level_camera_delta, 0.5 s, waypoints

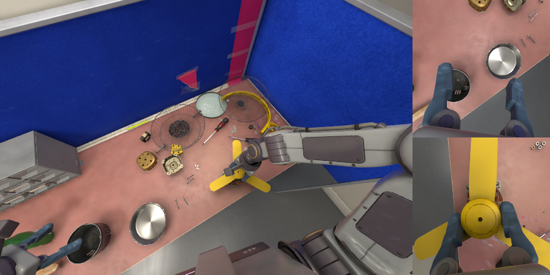R 124 547 102, -18 97 -17, -69 0 72, 49. L -351 408 -81, 11 91 41, 93 5 -37, 72. Base. Head -17 66. Camera 715, 0 91 41, 100 0 0

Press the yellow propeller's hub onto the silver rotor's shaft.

R505505504479500522491 L501500500 B500500500
